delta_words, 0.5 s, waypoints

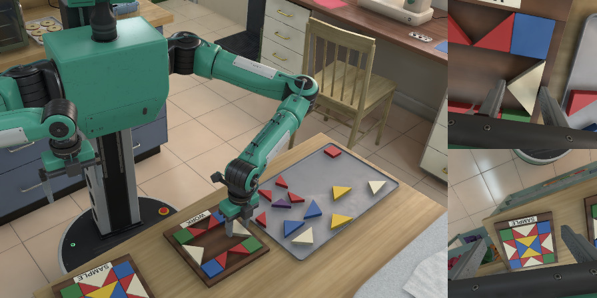R -335 811 855, 0 100 0, 86 0 50, 110. L 77 1045 955, 0 100 0, 80 0 61, 50. Base. Camera 1853, 2 62 79, 100 -4 0

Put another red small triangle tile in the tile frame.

R right 0 L right 3 up 17 away 3 tipaway 0 close 1 B500500500
